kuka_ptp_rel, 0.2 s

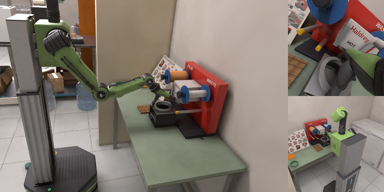R joints 33 4 77 -69 6, 675 -197 120, 8 0 -100, 99 -11 8, 96, tips 16 -21 118, 21 112 121, 4 112 123, -12 109 121. Torso joints 703. Base. Camera 174 -1305 775, 28 85 -44, 96 -28 8

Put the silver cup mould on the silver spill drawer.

PTP_REL {A1 1.42, A2 0.04, A3 -2.43, A4 -0.90, A5 -0.15}
